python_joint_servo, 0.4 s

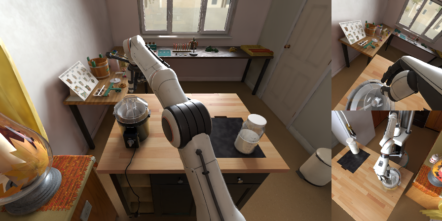R joints -25 40 46 -26 70 12, 786 350 1231, -5 20 -98, 100 -2 -5, 8, tips 22 51 176, 34 80 178, 9 82 178, -14 57 94, -30 56 85. Torso joints 584. Base. Head 0 38. Camera 29 158 1663, 79 0 -62, 0 -100 0
arm.servo_j([-0.431, 0.698, 0.796, -0.445, 1.216, 0.211])
arm.gripper.move(0.008)
arm.move_thumb(0.022, 0.051, 0.176)
arm.move_index(0.034, 0.080, 0.178)
arm.move_middle(0.009, 0.082, 0.178)
arm.move_ring(-0.014, 0.057, 0.094)
arm.move_little(-0.030, 0.056, 0.085)
torso.move(0.584)
base.move(0.000, 0.000, 0.000)
head.move(-0.002, 0.662)

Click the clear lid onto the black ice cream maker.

arm.servo_j([-0.527, 0.597, 0.963, -0.624, 1.184, 0.228])
arm.gripper.move(0.000)
arm.move_thumb(0.021, 0.057, 0.176)
arm.move_index(0.034, 0.073, 0.178)
arm.move_middle(0.009, 0.075, 0.178)
arm.move_little(-0.030, 0.056, 0.084)
